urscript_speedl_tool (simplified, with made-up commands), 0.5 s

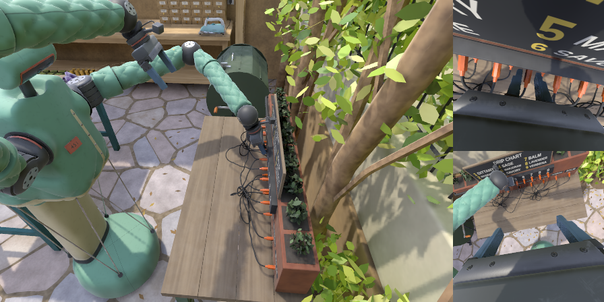R -197 380 771, 50 87 -4, -8 0 -100, 110. L 169 802 871, 41 91 -3, -8 0 -100, 25. Base. Camera 1761, -1 68 73, 100 1 0

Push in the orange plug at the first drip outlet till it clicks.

right: speedl(in_tool([0.000, 0.000, 0.000, 0.00, 0.00, 0.00]), a=5)
right: rq_move(0)
left: speedl(in_tool([-0.004, -0.002, -0.036, 0.00, 0.00, 0.00]), a=5)
left: rq_move(196)
set_base([0.000, 0.000, 0.000])
